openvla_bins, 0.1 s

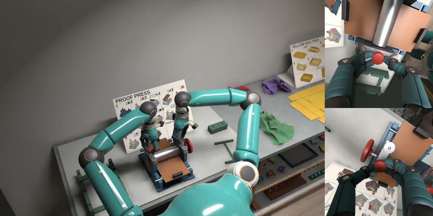R 89 145 1414, 1 77 63, -55 53 -64, 19, tips 0 -17 144, 12 19 146, -12 18 146. L -56 191 1357, 1 78 62, 64 48 -60, 18, tips 0 18 144, 12 -19 146, -12 -17 146. Base. Camera 1177, 0 -78 -63

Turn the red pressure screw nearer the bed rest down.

128 128 128 128 128 128 12 128 122 130 128 134 130 128 134 130 128 128 128 128 128 128 8 128 128 128 128 128 128 128 128 128 128 128 128
